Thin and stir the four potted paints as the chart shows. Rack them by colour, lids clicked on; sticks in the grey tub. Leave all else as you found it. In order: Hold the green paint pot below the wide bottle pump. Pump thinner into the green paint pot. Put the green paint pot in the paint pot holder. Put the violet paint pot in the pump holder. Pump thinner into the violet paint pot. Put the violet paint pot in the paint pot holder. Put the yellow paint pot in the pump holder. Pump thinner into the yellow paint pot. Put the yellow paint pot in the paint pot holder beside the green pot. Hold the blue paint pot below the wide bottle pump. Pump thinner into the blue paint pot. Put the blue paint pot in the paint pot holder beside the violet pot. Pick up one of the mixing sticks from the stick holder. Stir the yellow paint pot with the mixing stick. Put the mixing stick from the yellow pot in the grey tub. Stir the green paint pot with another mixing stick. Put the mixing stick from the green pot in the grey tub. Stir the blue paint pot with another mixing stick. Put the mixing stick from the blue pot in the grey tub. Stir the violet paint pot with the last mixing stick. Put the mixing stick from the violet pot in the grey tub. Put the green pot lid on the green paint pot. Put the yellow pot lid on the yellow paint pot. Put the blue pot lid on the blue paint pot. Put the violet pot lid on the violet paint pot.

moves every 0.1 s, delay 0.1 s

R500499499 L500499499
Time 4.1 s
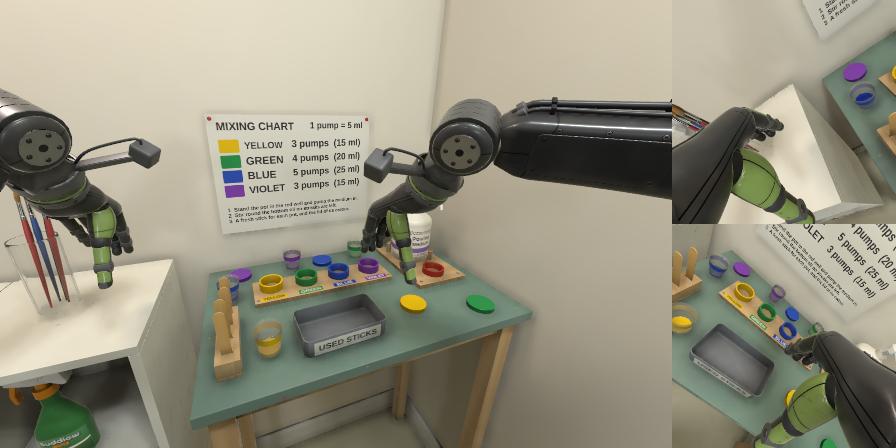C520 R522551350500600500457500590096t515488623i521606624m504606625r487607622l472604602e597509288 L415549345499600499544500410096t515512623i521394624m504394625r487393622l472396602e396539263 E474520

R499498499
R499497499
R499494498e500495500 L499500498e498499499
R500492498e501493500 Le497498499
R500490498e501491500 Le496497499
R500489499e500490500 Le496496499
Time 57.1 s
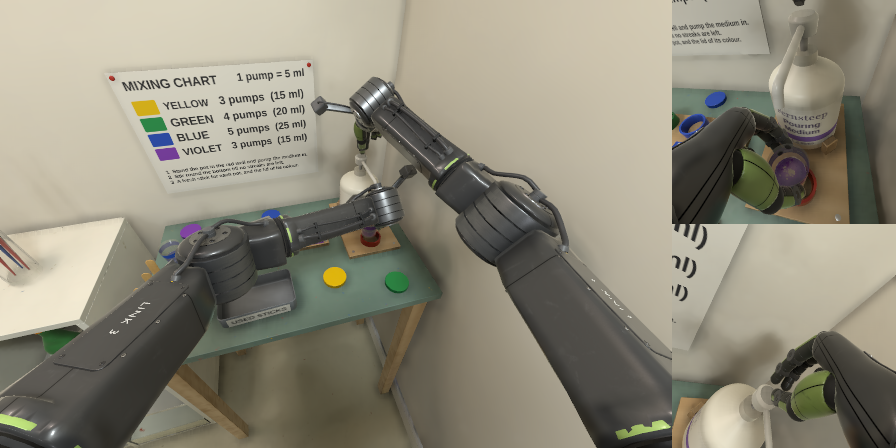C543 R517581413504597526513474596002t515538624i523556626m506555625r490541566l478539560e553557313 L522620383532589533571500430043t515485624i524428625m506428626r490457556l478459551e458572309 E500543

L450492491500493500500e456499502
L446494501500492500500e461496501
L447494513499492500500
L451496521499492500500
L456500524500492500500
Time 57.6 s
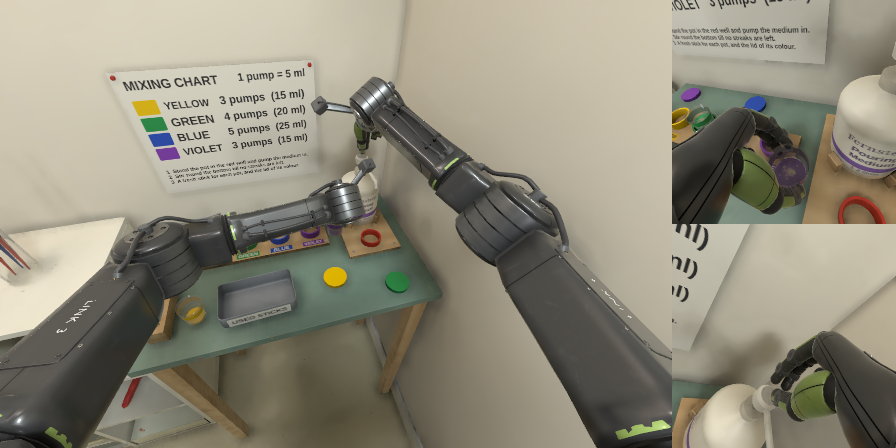C543 R517581413504597526513474596002t515538624i523556626m506555625r490541566l478539560e554557313 L497617383528589537580500440043t515485624i524428625m506428626r490457556l478459551e438572310 E500543

L466505520500493500500
L478508512500495500500
L491508505501497500500
Lt502486498m499506498
L500501499
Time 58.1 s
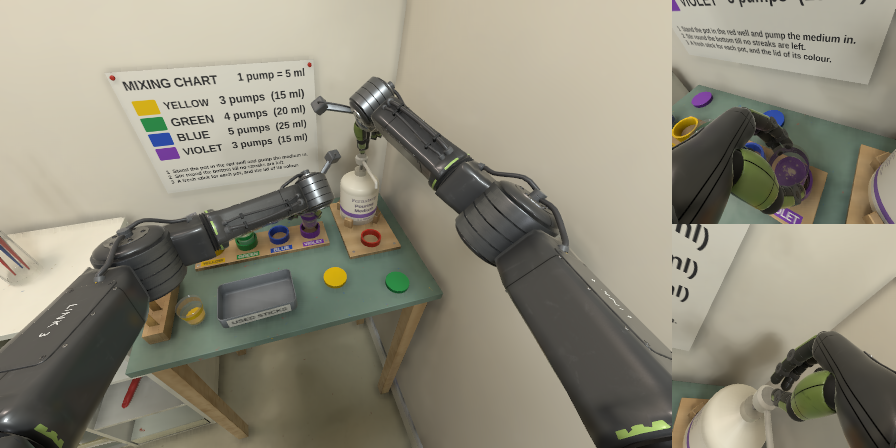C543 R517581413504597526513474596002t515538624i523556626m506555625r490541566l478539560e554557313 L481620392524589540586500449043t515485624i524428625m506428626r490457556l478459551e433573309 E500543

hold
hold
hold
hold
hold
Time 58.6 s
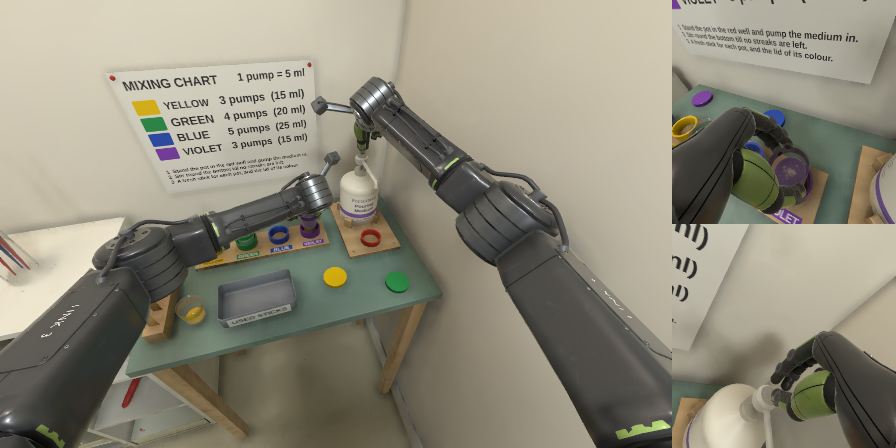C543 R517581413504597526513474596002t515538624i523556626m506555625r490541566l478539560e554557313 L481620392523589540586500449043t516485624i524428625m506428625r490457556l478459551e433573309 E500543

L500501499
L500505500t500487499e504499501
L499511500
L499513500
L499514500
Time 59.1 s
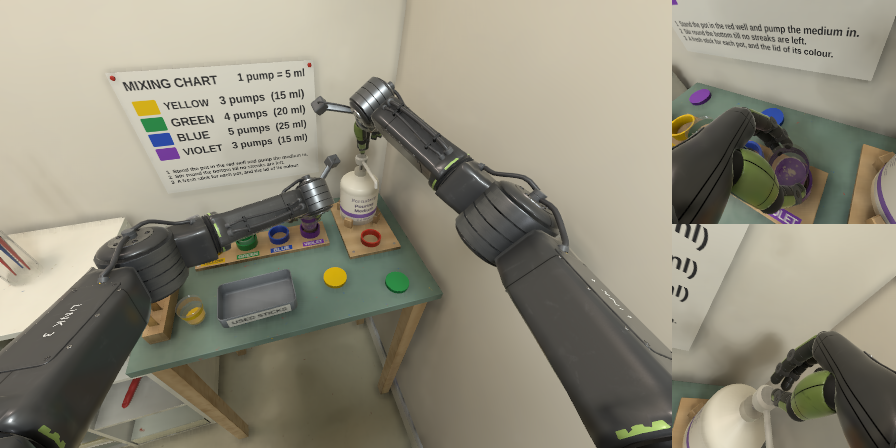C543 R517581413504597526513474596002t515538624i523556626m506555625r490541566l478539560e554557313 L481623392523589540586500449043t515485625i524428625m506428625r490457556l478459551e433574309 E500543

L499511499
L500508498
L500504499
L500503499
L500503499499500500500
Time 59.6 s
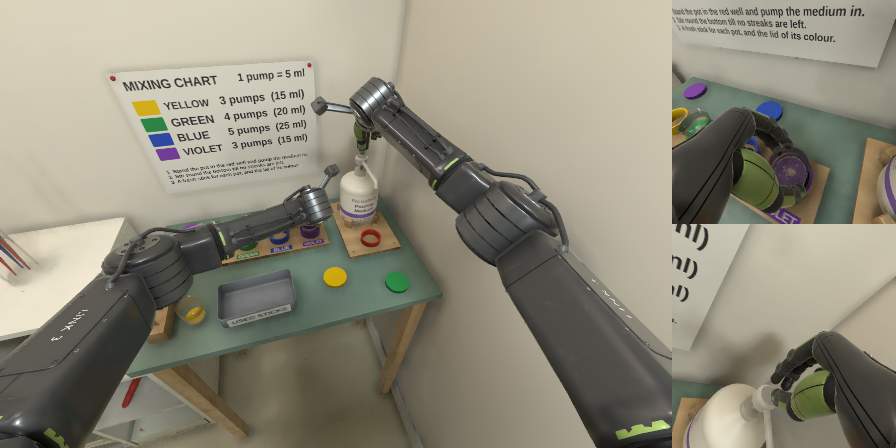C543 R517581413504597526513474596002t515538624i523556626m506555625r490541566l478539560e554557313 L481628393524588540586500449043t515485625i523428625m506428625r490457556l478459551e434576309 E500543

hold
L500502499
hold
Lt499487498i500506499m500505499
hold
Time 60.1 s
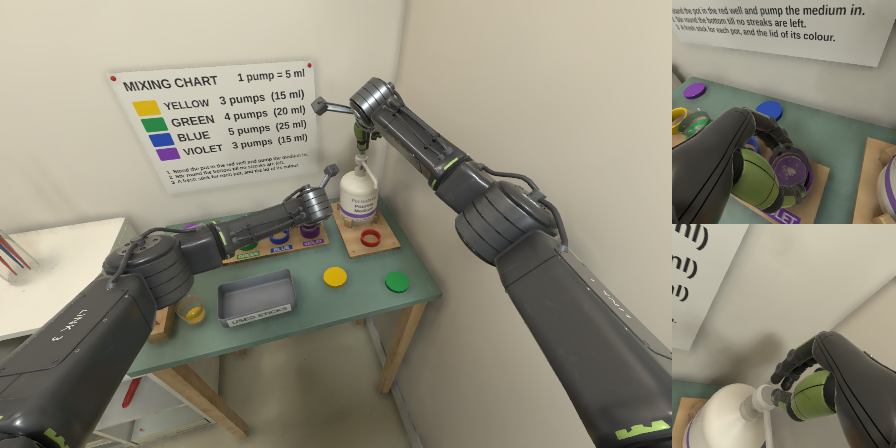C543 R517582413504597526513474596002t515538624i523556626m506555625r490541566l478539560e553557313 L481628393524589540586500449042t515485625i524428625m506428625r490457556l478459551e435577309 E500543

hold
hold
hold
hold
hold
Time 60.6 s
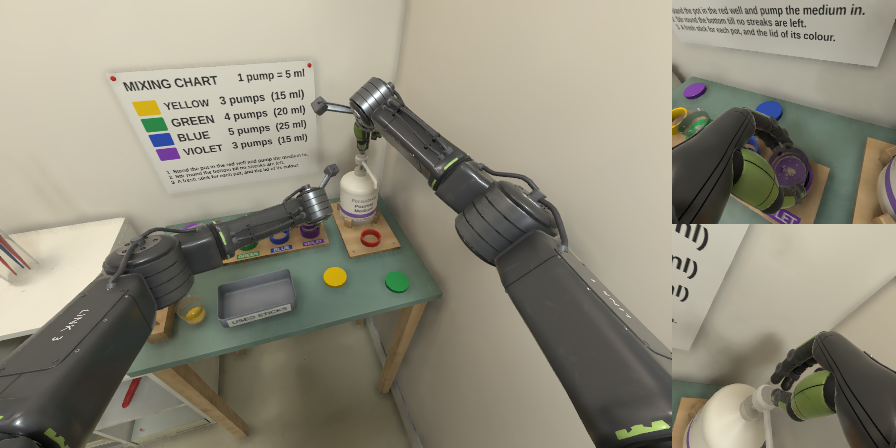C543 R517581413504597526513474596002t515538624i523556626m506555625r490541566l478539560e553557313 L481628393524589540586500449042t515485624i524428625m506428625r490457556l478459551e435577309 E500543

hold
hold
hold
hold
hold
